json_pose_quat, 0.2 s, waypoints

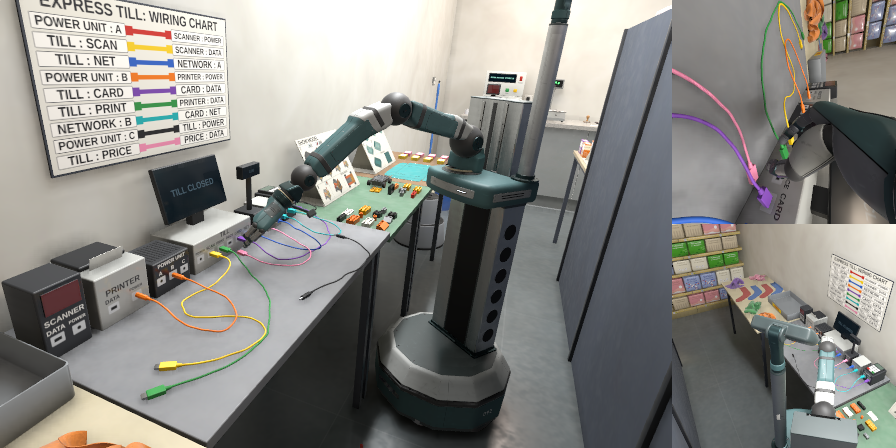R 841 -7 862, 37 -47 -81, 77 63 -1, 17, tips 14 24 124, 16 69 126, 6 44 74. Base. Camera 1170 1051 1343, -46 -81 -36, -88 48 5
{"arm": {"position": [0.841, -0.007, 0.862], "rotation": [0.279, 0.406, 0.859, -0.139], "gripper": 0.017, "thumb": [0.014, 0.024, 0.124], "index": [0.016, 0.069, 0.126], "middle": [0.006, 0.044, 0.074]}, "base": [0.000, 0.000, 0.000]}

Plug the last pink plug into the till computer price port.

{"arm": {"rotation": [0.278, 0.406, 0.860, -0.138], "gripper": 0.016, "thumb": [0.014, 0.025, 0.124], "index": [0.015, 0.069, 0.126], "middle": [0.006, 0.044, 0.073]}, "base": [0.001, 0.000, 0.000]}
